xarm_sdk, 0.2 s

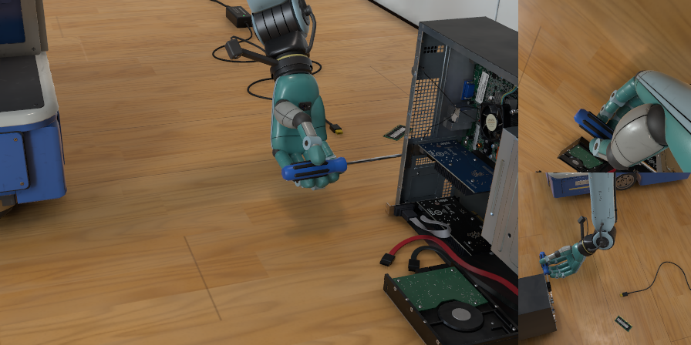R 442 615 92, 99 4 -14, -13 -9 -99, 18, tips 19 39 148, 25 75 149, 4 74 149, -15 71 144, -33 71 130. Camera 1283 236 573, -83 29 -47, 32 95 3
arm.set_servo_cartesian([441.7, 614.6, 91.6, -97.8, -4.6, -87.2])
arm.set_gripper_position(132)
arm.move_thumb(18.8, 38.9, 147.7)
arm.move_index(25.2, 75.3, 149.4)
arm.move_middle(4.1, 73.6, 149.3)
arm.move_ring(-14.6, 71.5, 144.3)
arm.move_little(-32.6, 71.2, 129.9)

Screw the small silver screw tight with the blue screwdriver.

arm.set_servo_cartesian([440.3, 616.5, 92.5, -91.1, -4.8, -87.3])
arm.set_gripper_position(22)
arm.move_thumb(17.8, 55.9, 142.7)
arm.move_index(24.2, 65.3, 146.4)
arm.move_middle(5.1, 66.6, 146.3)
arm.move_ring(-14.3, 69.7, 143.8)
arm.move_little(-32.5, 71.2, 129.9)
